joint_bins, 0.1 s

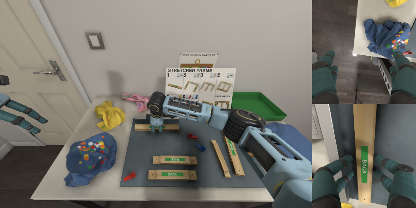R joints 71 24 -81 86 63 -86 -110, 533 -73 831, 18 -4 -98, -97 14 -19, 44, tips 18 -30 131, 19 30 131, -19 31 131, -19 -30 131. L joints 118 77 -91 107 -76 113 -57, 399 373 1082, 0 0 -100, 0 -100 0, 112, tips 19 66 131, 19 -66 131, -19 -66 131, -19 66 131. Torso joints 649. Base. Camera 137 -10 1356, 74 -11 -66, -14 -99 0

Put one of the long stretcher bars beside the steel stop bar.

128 131 124 139 114 129 138 101 128 128 128 128 128 128 128 128 128 128 128 128 128 128 128 128 128 128 128 255 128 128 128 128 128 128 128 128 128 128 128 128 128 128 128 128
